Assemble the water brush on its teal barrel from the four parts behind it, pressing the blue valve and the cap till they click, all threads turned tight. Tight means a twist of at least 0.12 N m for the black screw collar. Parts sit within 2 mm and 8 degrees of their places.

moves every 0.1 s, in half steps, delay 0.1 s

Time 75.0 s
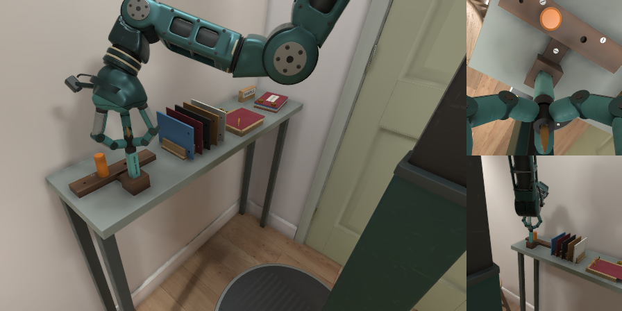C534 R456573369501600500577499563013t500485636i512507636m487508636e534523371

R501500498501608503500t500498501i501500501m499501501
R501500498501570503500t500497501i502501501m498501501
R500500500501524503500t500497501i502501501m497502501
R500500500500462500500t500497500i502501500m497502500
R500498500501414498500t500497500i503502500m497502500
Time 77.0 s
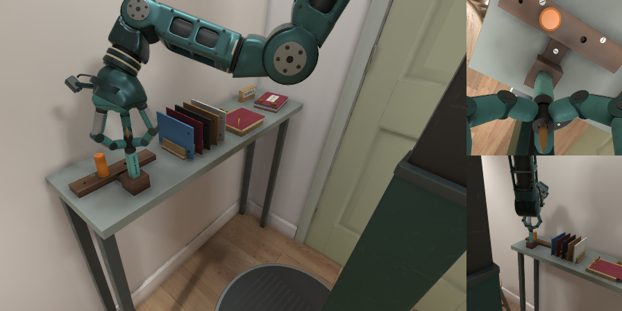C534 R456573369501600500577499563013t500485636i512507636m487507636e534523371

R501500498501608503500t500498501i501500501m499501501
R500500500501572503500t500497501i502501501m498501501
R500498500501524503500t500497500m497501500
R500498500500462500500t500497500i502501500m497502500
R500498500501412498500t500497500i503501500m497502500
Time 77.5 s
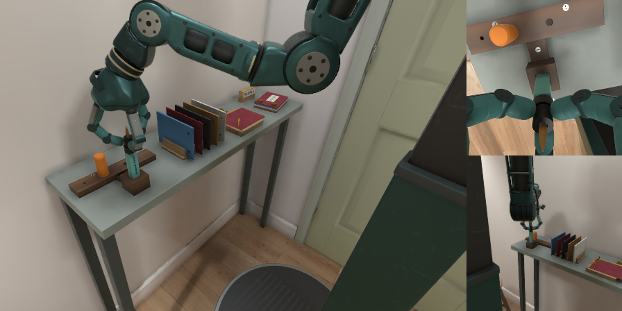C534 R456572369500600500596500527019t500481636i514508637m484509637e538524369

R497498501500388500500t500499500
R498500499498382499500i503502500
R498500499498382499500i502501499
R497498501498382499500
R497498501498384499500
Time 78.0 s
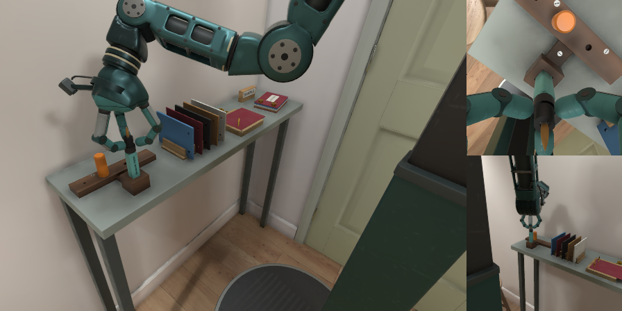C534 R456572369500600501528499596024t500480636i517510637m482510637e526520373

R498500499498392499500t500503500i497498500m503498499
R500500500498428499500t500505500i496498500m505497499
R500500500500478500500i496498500
R502502501500540500500t500504500i496497500m504497500
R502504501502588501500t500499500i496498500m499500500
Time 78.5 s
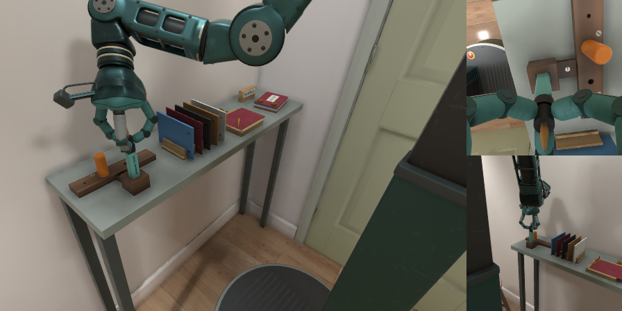C534 R456572369500600500488500599015t500484637i514508637m486508637e519516375

R502502501500612500500t500500499i498499499m502499499
R502502501500618500500t500504497i495497496m506496496
R500502500500618500500t500507495i492495493m510494493
R500502500501610503500t500508496i491495493m510494493
R500500500501570503500t500507496
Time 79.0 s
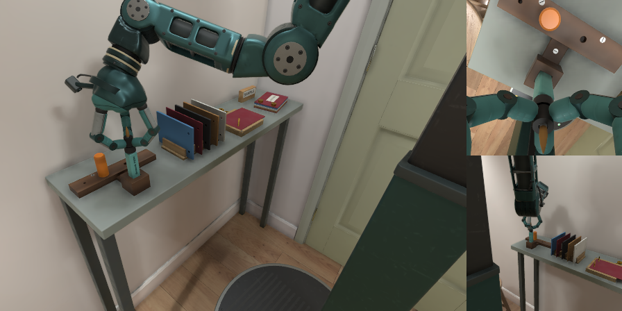C534 R456573369501600500576499565013t500485635i512507635m487508636e534523371

R501500498501528503500
Rt500505497i493496495m508495495
Rt500504498i495497497m506496496
R500500500500506500500t500503498i496498497m505497497
R500500500500546500500t500501499i499499499m502499499
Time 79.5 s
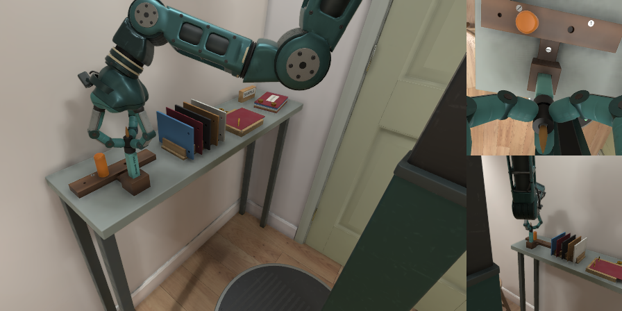C534 R456573369500600500585500553013t500484636i512507636m487508636e536523370

R500500500500580500500t500499500i501500500m499500500
R500500500500566500500t500499500
R500500500500522500500t500498500i501501500m498501500
R500498500500462500500t500498500i502501500m498501500
R500498500500414500500t500497500i503501500m498501500
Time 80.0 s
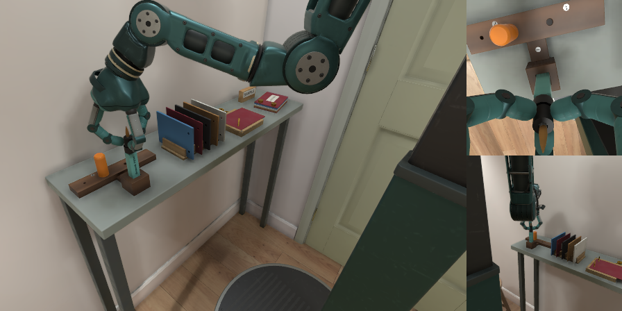C534 R456573369500600500596500527018t500482636i514508636m485509636e538524369

R499498502500388500500t500498500
R497498501500384500500i502501500m499501500
R498498499498382499500
R498500499498382499500i501501500
R497500501498384499500
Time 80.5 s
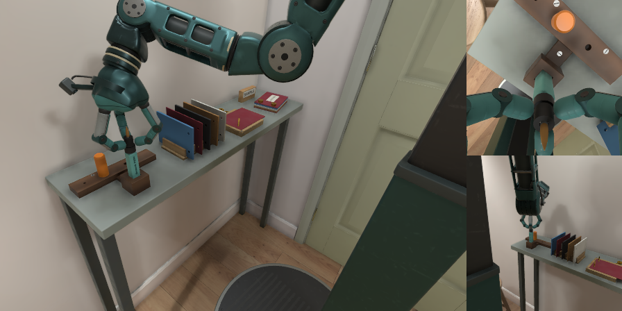C534 R456572369500600501528499596022t500480636i517510636m483510636e526520373

R497498501500390500500t500503500i498499500m502499500
R498498499500428500500t500505500i496498500m504498500
R501500498498478499500
R502504501500540500500t500504500i496498500m504498500
R501504503500588500500t500498500i496498500m499500500
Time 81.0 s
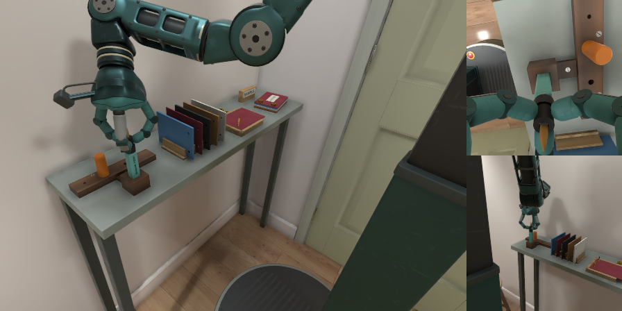C534 R456572369500600500487500599015t500484636i514508636m486508637e519516375

R502504501500612500500t500500499i499499499m502499499
R502502501500618500500t500503498i495497496m506497496
R503502499500620500500t500507496i493496494m510494493
R501502498502618501500t500506497i494496496m508495495
R500502500502618501500t500501499i498499499m502499499
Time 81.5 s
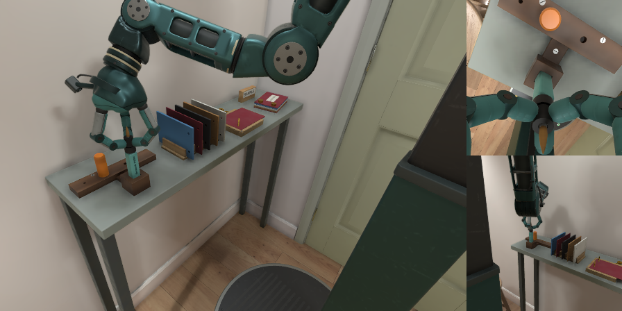C534 R456573369501600500577499563013t500485635i512507635m487507635e534523371

R500500500501608503500t500498501i501501501m498501501
R500500500501572503500t500497501i502501501m497501501
R498500499501524503500t500497500i502501500m497502500
R500500500500462500500t500497500i502501500
R500498500501412498500t500499500i502501500m498501500
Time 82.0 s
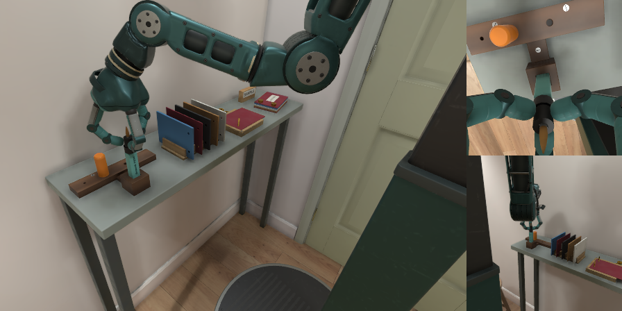C534 R456573369500600500596500527019t500481636i514508636m484509636e538524369

R500496500500388500500i503502500
R498498499498384499500t500499500
R497500501498382499500t500499500i502501500
R497498501498382499500
R497498501498384499500i501500501
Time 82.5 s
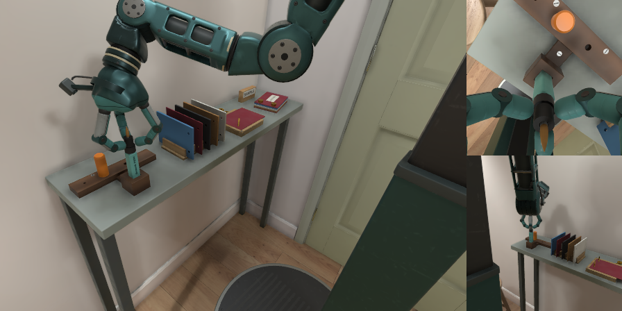C534 R456572369500600501528499596023t500480636i517510636m483510636e526520373

R498500499498392499500t500503501i498499501m502499501
R498500499498428499500t500505500i496498500m504498500
R500500500500478500500t500505500
R502502501500540500500t500504500i495497500m505497500
R502504501500588500500t500499500m501500500
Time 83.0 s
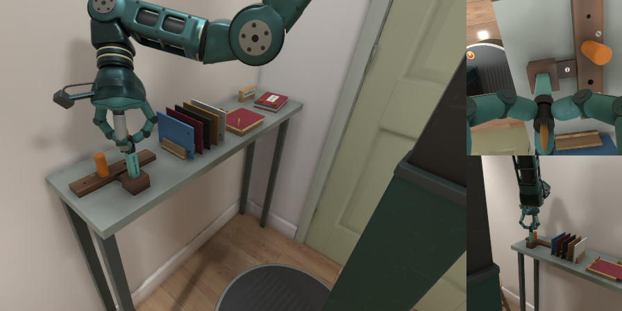C534 R456573369500600500487500599015t500484636i514508636m486508637e518516375

R502502501500612500500t500499500i499500500m501499499
R502502501502618501500t500503498i497498497m505497496
R502502501502618501500t500507496i493496494m509495494
R501502498502616501500t500506497m507496495
R500502500501616503500t500501499i498499499m502499499
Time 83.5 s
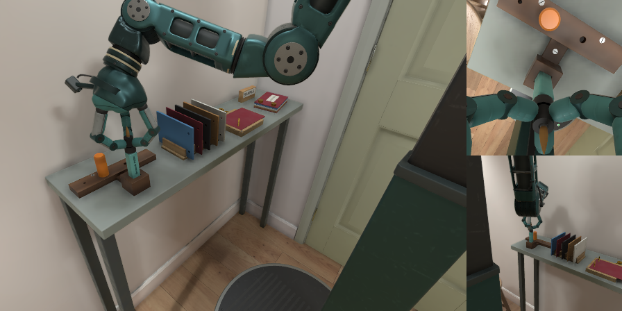C534 R456573369501600501577498563013t500485636i512507635m487507636e534523371

R501500498501608503500t500498501i501501501m498501501
R500500500499572502500t500497501i502501501m498501501
R498498499499524502500t500496501i503501501m497502501
R500500500500462500500t500496500i503502500m497502500
R500498500501412498500t500498500
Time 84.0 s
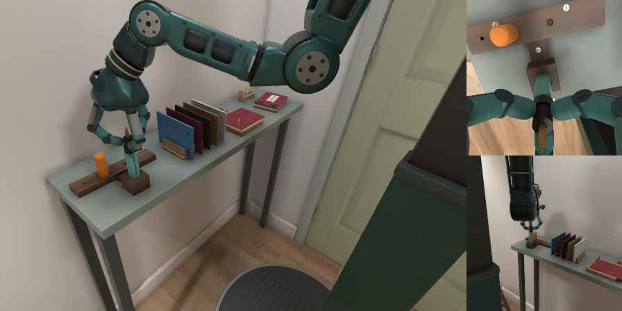C534 R456573369500600500596500527020t500480637i515509637m484509637e538524369

R499498502500388500500i503502500
R497498501498382499500i502501500
R498500499498382499500
R498498499498384499500
R498498499500384500500
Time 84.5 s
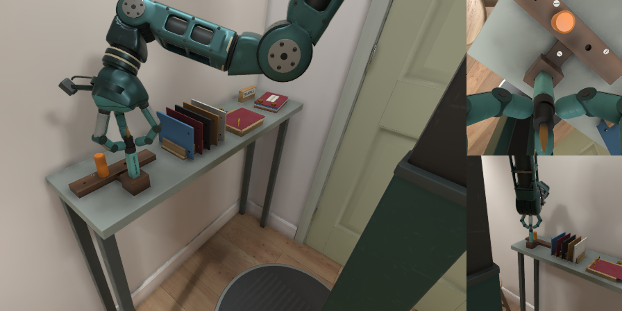C534 R456573369501600501528499596024t500480637i518510637m482510637e526520373

R498498499500390500500t500503500i497499500m503498500
R500500500498428499500t500505500i496497500m505497500
R500500500498478499500t500505500
R501502503500540500500t500505500i496497500m505497500
R501504503500588500500t500499500i495497500m500500499
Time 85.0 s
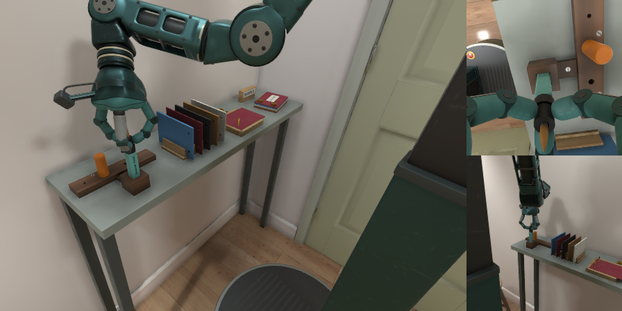C534 R456572369500600501487499599015t500484637i514508637m486508637e518516375

R502504501500612500500t500501498i497498498m503498497
R503502499500618500500t500504497i494497495m507496495
R501502498502618501500t500508494i492495492m511494492
R500502500501610503500t500508495i491495493
R500500500501570503500t500507496
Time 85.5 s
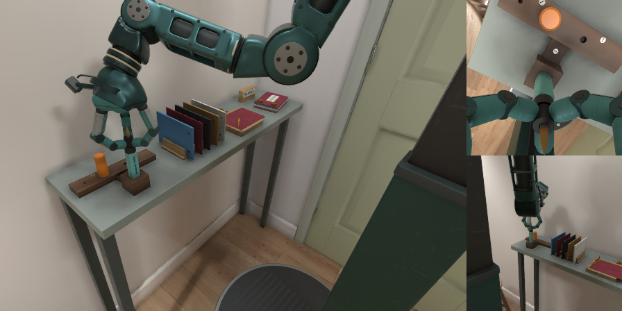C534 R456573369501600500576499565013t500485635i513507636m487507636e534523371

R500500500499528502500m509494494
Rt500505497i493496495m508495495
Rt500504497i494497496m506496496
Rm506496496
R500500500500510500500t500503498i496497497m505497497
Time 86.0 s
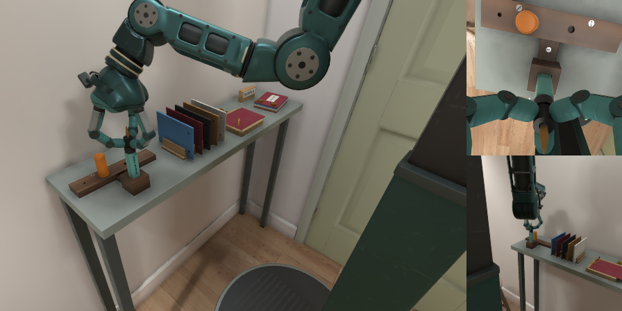C534 R456573369500600500584500555013t500485636i513507636m487507636e536523370

R500500500501550498500t500501499i499499499m502499499
R501500498500582500500t500499500i501500500m499500500
R501500498501564503500t500499500m499501500
R500498500501516503500t500498500i501501500m498501500
R500498500501454498500t500498500i502501500m498501500
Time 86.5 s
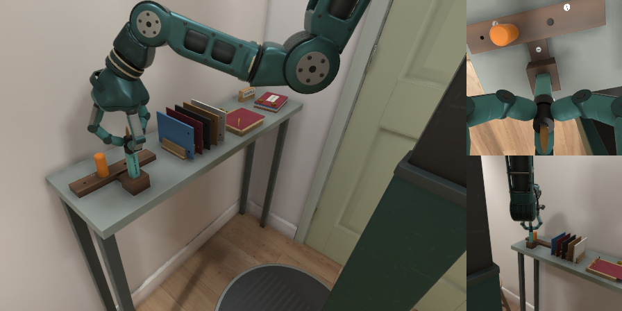C534 R456573369500600500598500518016t500483636i514508636m486508636e539524369

R500498500501410498500t500497500i503502500m498501500
R499498502500388500500t500498500m498501500
R497498501498384499500m498501500
R497498501498382499500
R498500499498382499500
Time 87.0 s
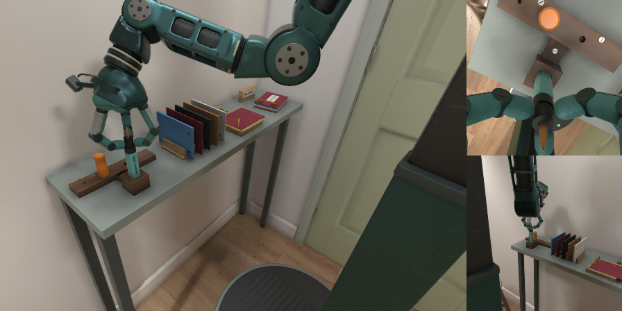C534 R456572369501600501546499589022t500480636i517510636m483510636e529521373

R498500499498382499500
R498500499498394499500t500503500i497498500m503498500
R498500499498434499500t500505500i496498500m504498500
R500500500500484500500
R502502501500546500500t500504500i496498500m504498500
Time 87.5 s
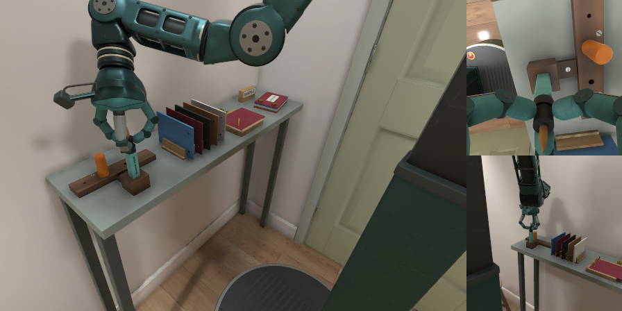C534 R456573369500600500478500598016t500484636i514508636m485508636e517516375

R502502501500590500500t500499500i496498500m499500500
R502502501500612500500t500501499i497498498m503498498
R502502501502618501500t500504497i494497495m507496495
R502502501502618501500t500508495i491495492m511494492
R500502500502618501500t500505497i494496495m507496495
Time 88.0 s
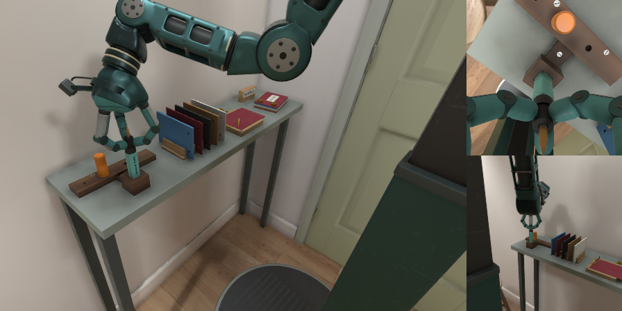C534 R456573369501600501564499577013t500485636i512507635m487508636e532522372

R500500500501618503500t500501500i499499500m501499500
R501500498501606503500t500498501i501501501m499501501
R501500498501566503500t500497501i502501501m498501501
R500500500499516502500t500497500i502501500m497502500
R500500500500456500500t500497500i503501500m497502500
